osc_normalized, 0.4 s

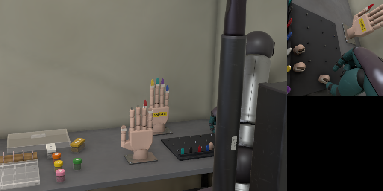R 510 -250 58, 13 -12 -98, 69 73 1, 16, tips 15 25 124, 15 69 125, 7 43 74, -10 40 66, -21 39 60. Camera -708 657 616, 88 -40 -27, -42 -91 1

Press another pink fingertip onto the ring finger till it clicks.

[0.001, -0.001, -0.082, 0.000, 0.002, 0.014, 0.67, 0.000, 0.000, 0.000, 0.000, 0.000, 0.000, 0.000, 0.000, 0.000, 0.000, 0.000, 0.000, 0.000, 0.000, 0.000]
